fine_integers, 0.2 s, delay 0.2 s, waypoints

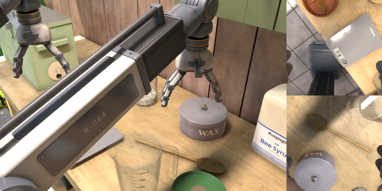R 404 -530 223, 0 0 -100, 0 100 0, 126, tips 0 -75 146, 12 74 147, -12 74 147. L 525 -105 263, 0 0 -100, 0 -100 0, 126, tips 0 75 145, 12 -74 147, -12 -74 147. Camera -200 -389 619, 85 -2 -53, -3 -100 -3
40406,-52996,22267,-3,-31401,-24,12610,0,-7487,14559,1151,7361,14675,-1152,7361,14675,52503,-10519,26259,-31399,3,23,12610,0,7516,14543,1152,-7410,14652,-1151,-7410,14652

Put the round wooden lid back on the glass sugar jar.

43509,-50101,21267,-1285,-31541,177,12013,0,-6987,14559,1151,6759,14698,-1151,6759,14698,52606,-7519,26259,-31399,2,24,12610,0,7516,14543,1151,-7410,14652,-1152,-7410,14652
